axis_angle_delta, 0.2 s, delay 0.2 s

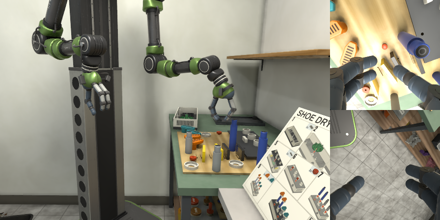R 200 -220 217, 37 0 -93, 93 0 37, 60, tips 0 -39 145, 12 38 146, -12 38 146. L 512 186 162, -1 1 -100, 99 13 -1, 23, tips 0 21 145, 12 -20 146, -12 -20 147. Base. Camera 932 -730 396, -61 76 -21, 78 63 1

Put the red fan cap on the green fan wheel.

right position: 0.0 0.0 0.0; gripper: 6.0; thumb: 0.0 0.0 0.0; index: 0.0 0.0 0.0; middle: 0.0 0.0 0.0
left position: 0.1 -0.1 -9.3; rotation: -0.38 -0.62 -0.69 1.1; gripper: 2.3; thumb: 0.0 0.0 0.0; index: 0.0 0.1 0.0; middle: 0.0 0.0 0.0
base: 0.0 0.0 0.0
